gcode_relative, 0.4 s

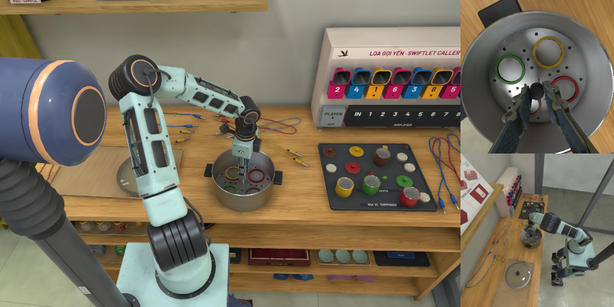R 442 -143 97, 2 3 -100, 96 -28 1, 22. Base. Camera -320 -145 1006, 68 4 -73, 3 -100 -3

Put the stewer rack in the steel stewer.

G91 G1 X-0.1 Y0.1 Z-6.4 A-0.3 B0.0 C0.0 S6.8
